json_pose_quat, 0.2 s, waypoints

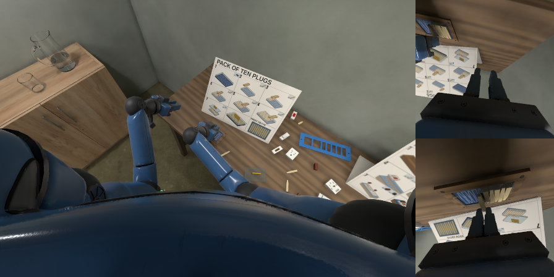R 520 9 42, 60 -43 -67, 59 81 0, 8. L 561 213 157, 60 -43 -67, 59 81 1, 22. Base. Camera 92 7 789, 44 5 -90, 11 -99 0
{"right": {"position": [0.520, 0.009, 0.042], "rotation": [0.385, 0.281, 0.870, -0.126], "gripper": 0.008}, "left": {"position": [0.561, 0.213, 0.157], "rotation": [0.386, 0.283, 0.869, -0.122], "gripper": 0.022}, "base": [0.000, 0.000, 0.000]}

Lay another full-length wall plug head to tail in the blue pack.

{"right": {"position": [0.518, 0.012, 0.034], "rotation": [0.385, 0.280, 0.870, -0.125], "gripper": 0.007}, "left": {"position": [0.560, 0.212, 0.158], "rotation": [0.383, 0.284, 0.871, -0.120]}, "base": [0.000, -0.001, 0.000]}
